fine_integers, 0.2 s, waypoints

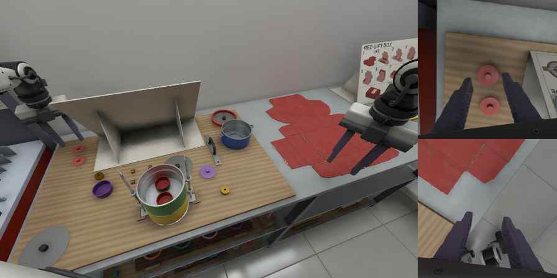R 517 -289 141, 0 0 -100, -54 -84 0, 49. L 481 630 69, 0 0 -100, 71 -71 1, 49. Base. Head 13 45. Camera 149 18 531, 69 15 -71, 22 -98 0
51690,-28926,14072,30128,-8781,14,4944,48116,63008,6875,28960,12037,15,4949,0,0,0,2197,7849

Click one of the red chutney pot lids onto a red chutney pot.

51690,-28923,14073,30128,-8779,13,4944,48138,62910,5825,28959,12037,13,4249,-1,2,-1,2190,7849
